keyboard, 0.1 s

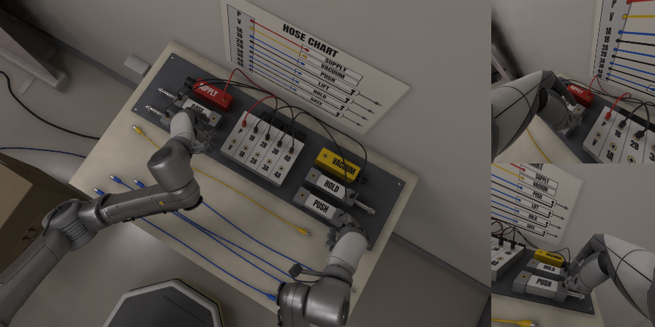R 229 940 67, 4 90 44, 62 -36 69, 9, tips 15 32 135, 17 69 136, 7 47 80, -11 43 71. L -97 939 326, 47 86 22, 42 1 -91, 10, tips 16 -32 134, 17 -69 135, 7 -47 80, -11 -44 71. Base. Camera 1087, 0 97 23, 100 0 0

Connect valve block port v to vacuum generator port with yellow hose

R> a4 r2 q1 l3 L> a9 r1 w2 e3 j1 x1
